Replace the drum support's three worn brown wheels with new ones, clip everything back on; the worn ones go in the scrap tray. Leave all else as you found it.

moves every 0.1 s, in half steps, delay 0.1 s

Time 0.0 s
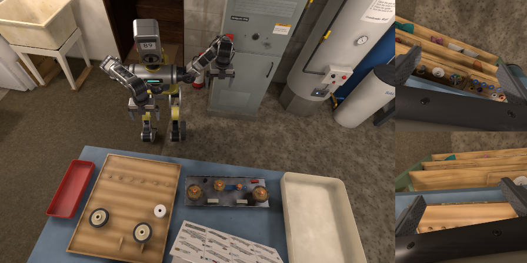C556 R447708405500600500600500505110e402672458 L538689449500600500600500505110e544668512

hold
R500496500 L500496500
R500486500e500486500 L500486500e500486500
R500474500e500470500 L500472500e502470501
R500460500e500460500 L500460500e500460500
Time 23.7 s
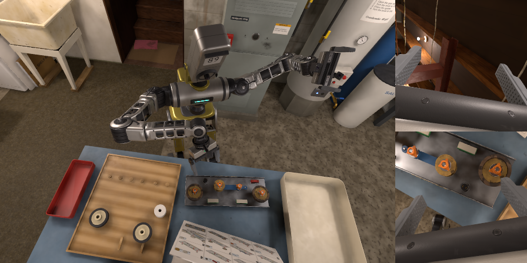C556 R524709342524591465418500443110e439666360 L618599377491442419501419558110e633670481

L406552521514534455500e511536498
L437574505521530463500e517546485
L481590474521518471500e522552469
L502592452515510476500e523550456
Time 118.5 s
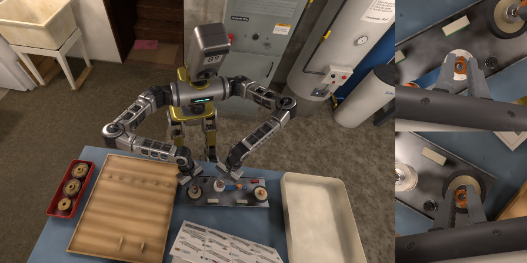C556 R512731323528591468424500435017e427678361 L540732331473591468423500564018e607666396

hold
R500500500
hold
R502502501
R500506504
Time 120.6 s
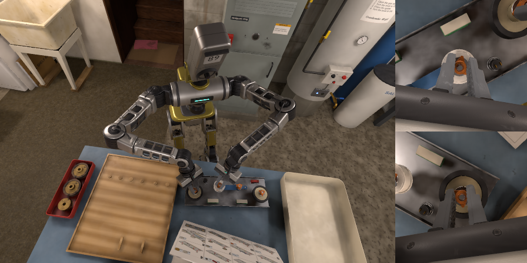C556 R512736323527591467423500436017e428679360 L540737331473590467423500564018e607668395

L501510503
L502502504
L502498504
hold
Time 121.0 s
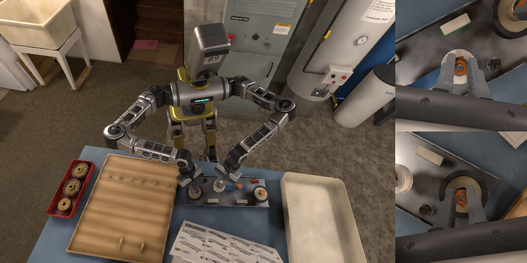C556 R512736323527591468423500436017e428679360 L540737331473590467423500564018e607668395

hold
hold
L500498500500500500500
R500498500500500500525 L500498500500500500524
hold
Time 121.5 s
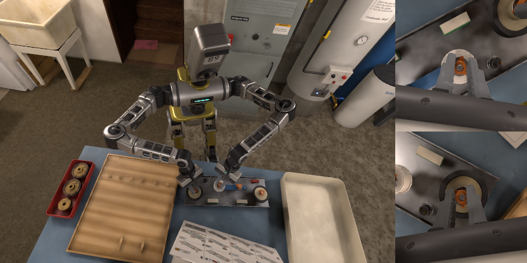C556 R512736323527591468423500436017e428679360 L540737331473591468424500565018e607668395

R499500502
hold
R499494502 L502492501
R499478502 L501478503
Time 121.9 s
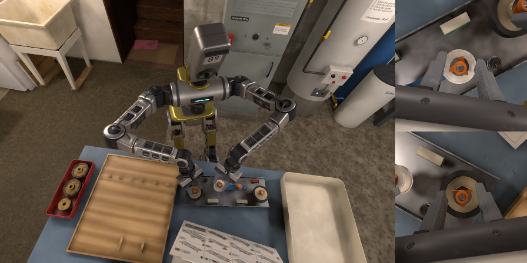C556 R512735323527591468423500436042e428679360 L540737331473591468423500564042e607668395

R491458511 L509458513
R477440526 L523438527
R468428539 L534428540e536462549
R462428545 L538428548
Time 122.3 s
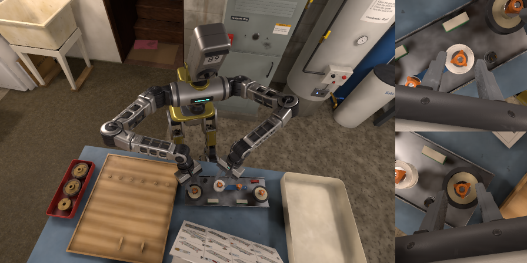C556 R510727326527591468423501436042e425676362 L542728334473591468423500564042e610664399

R465440540 L535440541
R477458528 L524458529
R489478514 L514478516
R495492504
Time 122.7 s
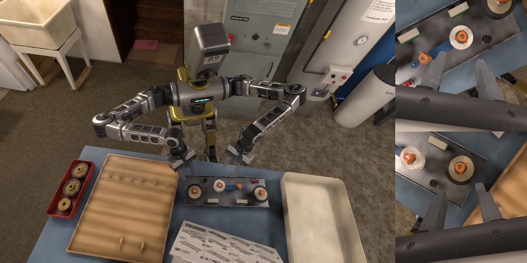C556 R503713335528590467423500436042e417671368 L550715343473591467423500564042e618658409

L502500501
hold
hold
hold
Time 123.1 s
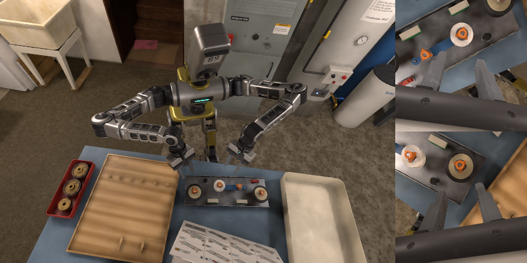C556 R502712335527591468423501436042e417671368 L550714344473591468423500564042e618658410

hold
hold
hold
hold
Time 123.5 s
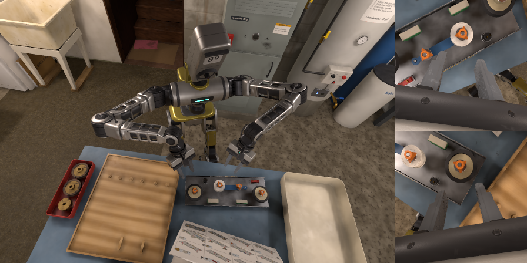C556 R502712335527591468423501436042e417671368 L550714344473591468423500564042e618658410

hold
hold
hold
hold
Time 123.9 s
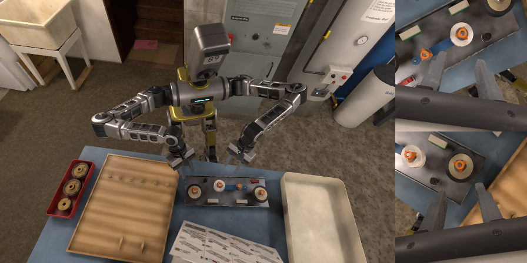C556 R502712335527591468423501436042e417671368 L550714344473591468423500564042e618658410

done
